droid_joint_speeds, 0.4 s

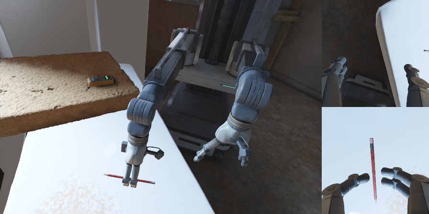R joints -1 87 269 0 -75 -10, 790 -154 388, 21 1 -98, 96 19 21, 22, tips 0 -20 129, 12 19 131, -12 19 131. L joints -6 96 224 0 -96 116, 686 98 486, 0 0 -100, 34 -94 0, 126, tips 0 75 145, 12 -74 147, -12 -74 147. Torso joints 152. Camera 1096 -20 923, -79 -19 -58, -31 95 11

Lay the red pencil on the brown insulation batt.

[0.00, -0.03, 0.001, 0.00, 0.03, 0.00, 0.83, 0.000, 0.000, 0.000, 0.000, 0.000, 0.000, 0.000, 0.000, 0.000, 0.00, 0.00, 0.000, 0.00, 0.00, 0.00, 0.00, 0.000, 0.000, 0.000, 0.000, 0.000, 0.000, 0.000, 0.000, 0.000, 0.000]
